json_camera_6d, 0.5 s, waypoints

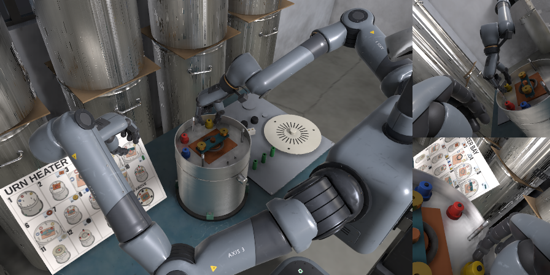R 8 -57 1115, 0 71 70, -100 -4 5, 14, tips 17 25 123, 25 66 125, 6 44 65, -13 42 58. L -198 17 860, 18 46 87, -49 81 -33, 20, tips 17 -29 123, 25 -65 125, 6 -65 124, -14 -66 121. Base. Camera 991, 0 -71 -70
{"right": {"position": [0.008, -0.057, 1.115], "rotation": [-0.066, 0.703, -0.708, -0.998, -0.044, 0.048], "gripper": 0.014, "thumb": [0.017, 0.025, 0.123], "index": [0.025, 0.066, 0.125], "middle": [0.006, 0.044, 0.065], "ring": [-0.013, 0.042, 0.058]}, "left": {"position": [-0.198, 0.017, 0.860], "rotation": [0.854, 0.369, -0.366, -0.489, 0.809, -0.326], "gripper": 0.020, "thumb": [0.017, -0.029, 0.123], "index": [0.025, -0.065, 0.125], "middle": [0.006, -0.065, 0.124], "ring": [-0.014, -0.066, 0.121]}, "base": [0.000, 0.000, 0.000]}

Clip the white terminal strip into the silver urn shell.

{"right": {"position": [0.028, -0.092, 1.094], "rotation": [-0.067, 0.701, -0.710, -0.998, -0.048, 0.046], "gripper": 0.026, "thumb": [0.017, 0.015, 0.123], "index": [0.026, 0.078, 0.125], "middle": [0.006, 0.044, 0.074], "ring": [-0.013, 0.040, 0.066]}, "left": {"position": [-0.198, 0.018, 0.859], "rotation": [0.854, 0.369, -0.366, -0.489, 0.809, -0.326], "gripper": 0.020, "thumb": [0.017, -0.028, 0.124], "index": [0.025, -0.065, 0.125], "middle": [0.006, -0.065, 0.125], "ring": [-0.014, -0.066, 0.121]}, "base": [0.000, 0.000, 0.000]}
